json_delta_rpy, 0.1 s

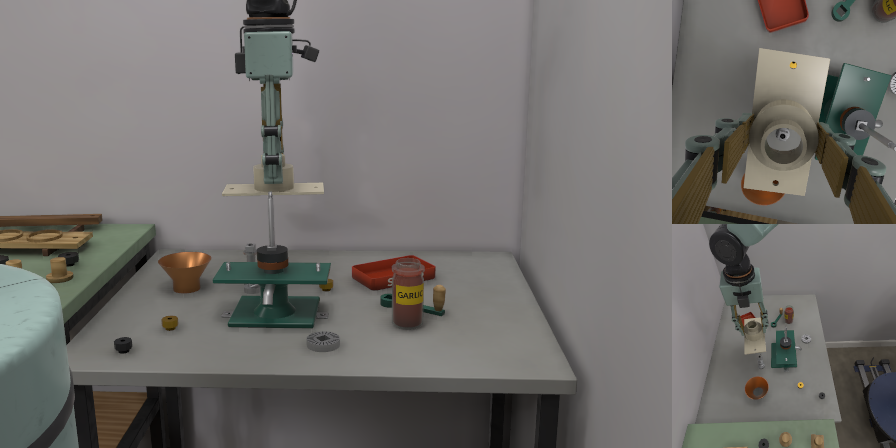R 547 -769 240, -2 1 -100, -77 63 2, 72. Base. Camera -550 45 512, 72 -64 -27, -66 -75 -1

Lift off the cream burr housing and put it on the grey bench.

{"arm": {"position": {"x": 12.5, "y": -10.5, "z": -17.5}, "rotation": {"roll": -0.1, "pitch": 0.2, "yaw": 1.3}, "grip": 0.36}}
